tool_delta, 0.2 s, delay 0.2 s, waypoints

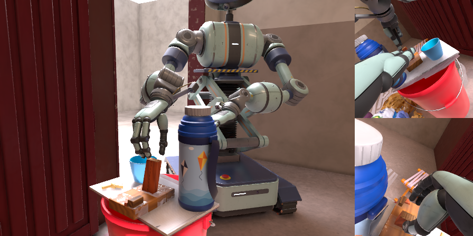R -57 179 603, 8 98 -20, -61 -11 -78, 42, tips 15 18 124, 24 75 125, 6 75 125, -10 40 66. L 109 223 810, -20 96 -21, 64 29 71, 30, tips 55 -104 75, 27 -143 97, 5 -153 102, -17 -145 98. Camera 634, 0 16 99, 100 -1 0

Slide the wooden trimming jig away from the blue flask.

R494496536500500500499t500501500i500500500m500499500r500500500 L500500500500500500499t501500500i500500500m500501501r500500500
